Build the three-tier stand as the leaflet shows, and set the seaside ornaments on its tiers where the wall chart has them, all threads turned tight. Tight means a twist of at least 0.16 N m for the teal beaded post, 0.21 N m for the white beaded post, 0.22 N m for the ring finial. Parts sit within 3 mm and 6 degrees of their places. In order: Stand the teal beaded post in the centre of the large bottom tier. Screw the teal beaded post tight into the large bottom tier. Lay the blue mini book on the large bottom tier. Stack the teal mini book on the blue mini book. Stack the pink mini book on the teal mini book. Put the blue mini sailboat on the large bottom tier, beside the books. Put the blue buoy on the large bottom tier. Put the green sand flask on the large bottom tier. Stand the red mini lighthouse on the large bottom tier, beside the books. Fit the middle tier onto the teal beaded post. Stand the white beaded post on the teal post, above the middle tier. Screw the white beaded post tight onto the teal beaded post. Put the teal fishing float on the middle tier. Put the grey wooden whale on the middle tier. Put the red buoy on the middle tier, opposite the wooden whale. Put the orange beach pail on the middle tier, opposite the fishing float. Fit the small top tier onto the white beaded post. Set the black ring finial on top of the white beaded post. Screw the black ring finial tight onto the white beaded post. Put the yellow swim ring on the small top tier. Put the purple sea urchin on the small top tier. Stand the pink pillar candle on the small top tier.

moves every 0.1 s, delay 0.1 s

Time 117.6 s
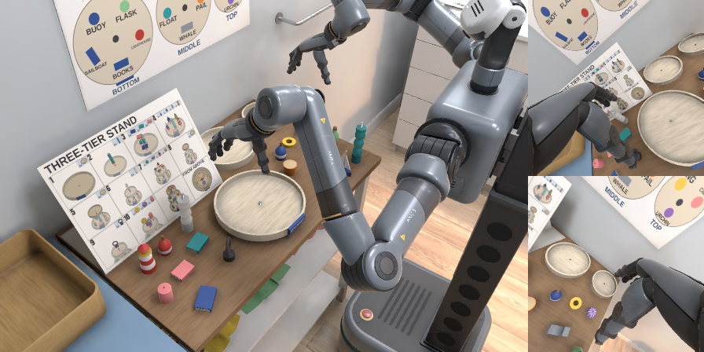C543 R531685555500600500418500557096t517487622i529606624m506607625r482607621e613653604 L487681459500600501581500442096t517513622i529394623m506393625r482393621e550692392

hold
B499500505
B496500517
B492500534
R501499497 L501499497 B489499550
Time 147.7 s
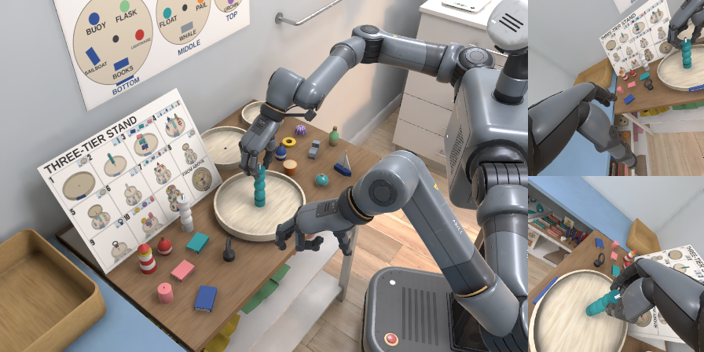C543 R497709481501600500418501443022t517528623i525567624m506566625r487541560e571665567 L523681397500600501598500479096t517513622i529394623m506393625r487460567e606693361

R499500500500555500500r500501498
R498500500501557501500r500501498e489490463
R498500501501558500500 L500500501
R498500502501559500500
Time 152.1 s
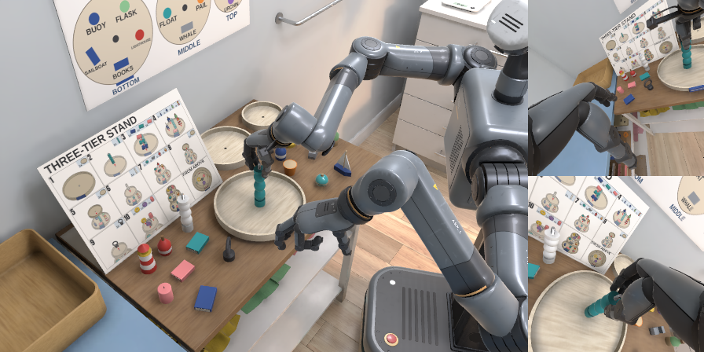C543 R496710481501600500433501574027t518523624i525567625m506567625r487541558e566662540 L522681397500600501598500478096t517513622i529394623m506393625r487460567e606693361

R500501499500446500500t499499499i500503500m500503500e507498554
R502500501499440500500
R502500500499440499500
R502500499499441500500i500501500e511506537
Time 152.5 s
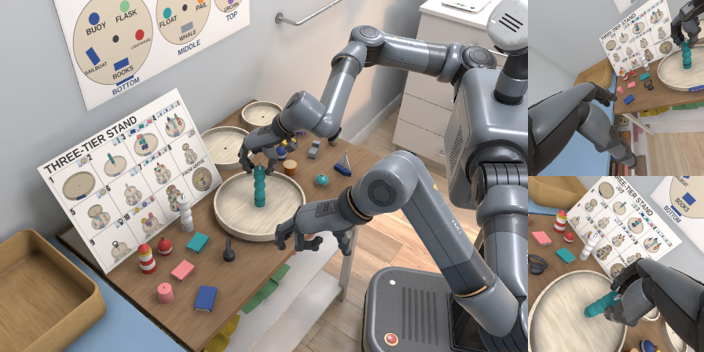C543 R496710481501600501400501496032t517522623i526570625m506570625r487541558e569663560 L522681397500600501598500478096t517513622i529394623m506393625r487460567e606693361

R502500499498444500500r500499504e510500527
R501499499498449500500m500501500r500499505
R501498500498452500500t500501501i500498500m500498500r500499508
R501498500498453500500t500504501i500495500m500495500r500500506
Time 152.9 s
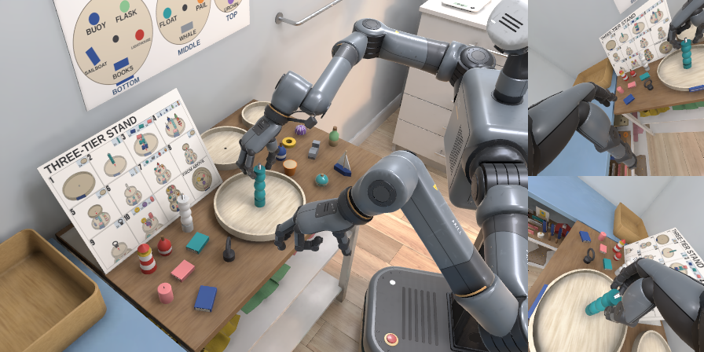C543 R496710481501600501425501434032t517522623i526571625m506571625r487540562e571665567 L522681397500600501598500478096t517513622i529394623m506393625r487460567e606693361

R500499499499453500500
R501499498499459501500t500506500i500500499m500498500e490520477
R502500499498477500500t500506500i500501500m500501500
R501500501499493500500t500503499i500498500m500498499
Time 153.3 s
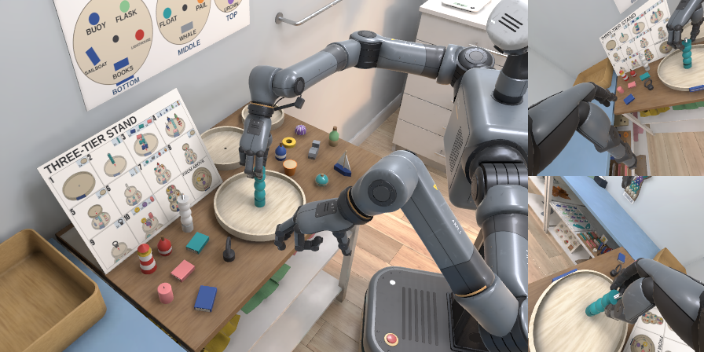C543 R497710481501600499479499402026t517526624i526569624m506567625r487540567e568672560 L522681397500600501598500479096t517513622i529394623m506393625r487460567e606693361

Rt500509497i499494499m500494498r500500498
R500500499500506500500t501514496i499490498m500490497r500500497
R499500499501524500500t501516495m500489496r500500497
R499499500501540500500t501512497i500495499m500493498r500500497
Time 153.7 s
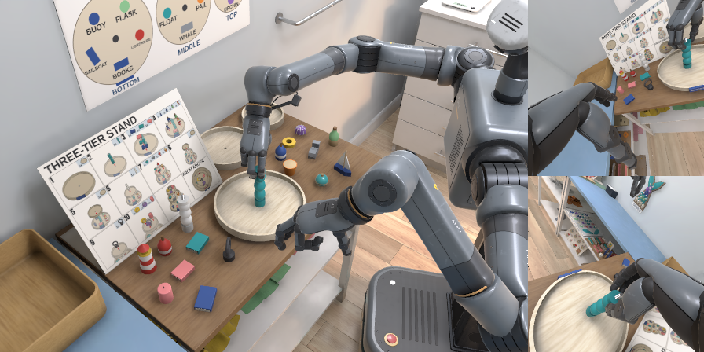C543 R496710481501600500472500404022t517527624i525566624m506566624r487540564e569671563 L522681397500600501598500479096t517513622i529394623m506393625r487460567e606693361

R500499501500546500500t501514497r500500497
R499500501500546501500t501516496i500494498m500492497r500500497e505480509
R499500500500547501500t501517495i499492498m500490496r500500497
R499500501500551500500r500500497
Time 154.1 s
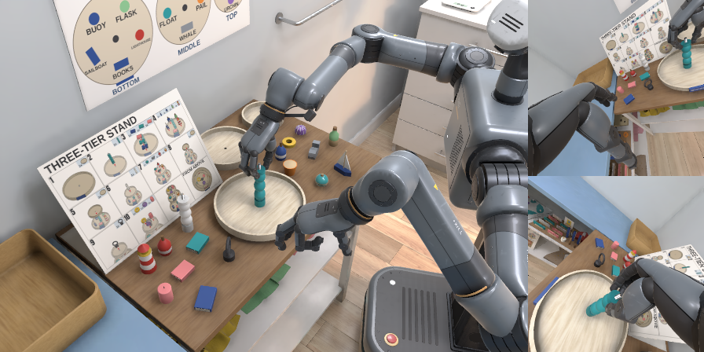C543 R497710481500600501418501442022t517527624i525566624m506566625r487540561e571664567 L523681397500600501598500479096t517513622i529394623m506393625r487460567e606693360

R499500501500555500500
R498500502500558500500r500501498e489492464
R498500502500559500500 L500500501
R499500502501559500500
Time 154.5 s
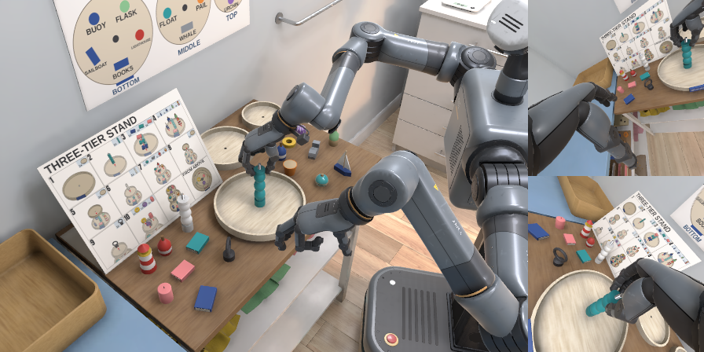C543 R496710480501600499402501522022t517527624i525565624m506565624r487541558e567661553 L523681396500600501598500479096t517513622i529394623m506393625r487460567e606693361

R499500502501555500500t501514497i500495499m500494498r500501499e494500444
R500500502501534500500t500505499i500499499m500498499r500501500
R501499502501512500500t501500500i500501500m500501500r500499501
Rt500499500i500502500m500501500r500499501
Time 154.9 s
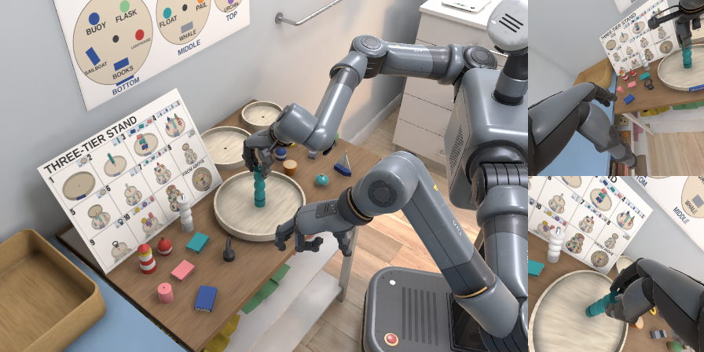C543 R496710481501600500435501576023t517526624i525566624m506566624r487542557e566662537 L522682396500600501598500479096t517513622i529394623m506393625r487460567e606693361

Rt500499500i500502500m500502500
R500501499t499499499i500503500m500503500
R500501499t500499499i500503500m500504500
hold
